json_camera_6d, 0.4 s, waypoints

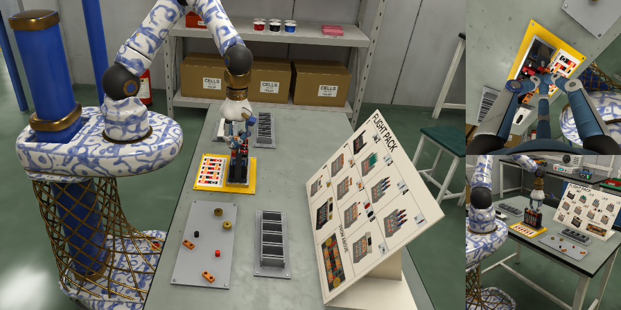R 5 -34 1054, -4 85 53, -100 -7 4, 0, tips 0 -6 147, 7 4 147, -6 4 147. Base. Camera 658, 4 -85 -53
{"arm": {"position": [0.005, -0.034, 1.054], "rotation": [-0.069, 0.524, -0.849, -0.997, -0.071, 0.037], "gripper": 0.000, "thumb": [0.000, -0.006, 0.147], "index": [0.007, 0.004, 0.147], "middle": [-0.006, 0.004, 0.147]}, "base": [0.000, 0.000, 0.000]}

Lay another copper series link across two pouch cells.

{"arm": {"position": [0.004, -0.024, 1.060], "rotation": [-0.069, 0.524, -0.849, -0.997, -0.071, 0.037], "gripper": 0.008, "thumb": [0.000, 0.015, 0.134], "index": [-0.017, -0.010, 0.129], "middle": [0.017, -0.010, 0.129]}, "base": [0.000, 0.000, 0.000]}
